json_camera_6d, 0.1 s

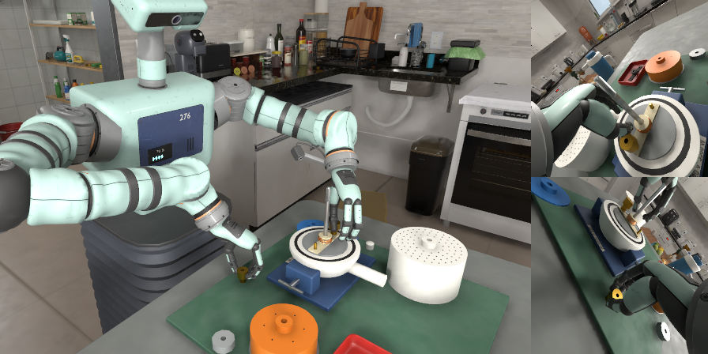R -42 179 739, 0 92 40, 95 13 -29, 13, tips 13 24 104, 20 48 105, 5 51 105. L 138 100 726, -13 96 24, -34 -27 90, 27, tips 13 -23 104, 20 -63 106, 5 -62 105. Base. Camera 491, 0 -92 -40
{"right": {"position": [-0.042, 0.179, 0.739], "rotation": [0.313, -0.381, 0.870, 0.950, 0.126, -0.287], "gripper": 0.013, "thumb": [0.013, 0.024, 0.104], "index": [0.020, 0.048, 0.105], "middle": [0.005, 0.051, 0.105]}, "left": {"position": [0.138, 0.100, 0.726], "rotation": [-0.930, -0.036, -0.366, -0.343, -0.274, 0.898], "gripper": 0.027, "thumb": [0.013, -0.023, 0.104], "index": [0.020, -0.063, 0.106], "middle": [0.005, -0.062, 0.105]}, "base": [0.000, 0.000, 0.000]}

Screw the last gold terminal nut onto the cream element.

{"right": {"position": [-0.042, 0.178, 0.739], "rotation": [0.313, -0.381, 0.870, 0.950, 0.126, -0.287], "gripper": 0.000, "thumb": [0.013, 0.037, 0.100], "index": [0.019, 0.042, 0.103], "middle": [0.005, 0.045, 0.103]}, "left": {"position": [0.131, 0.094, 0.740], "rotation": [-0.930, -0.036, -0.367, -0.344, -0.272, 0.899], "gripper": 0.033, "thumb": [0.015, -0.016, 0.105], "index": [0.020, -0.063, 0.105], "middle": [0.005, -0.062, 0.105]}, "base": [0.000, 0.000, 0.000]}
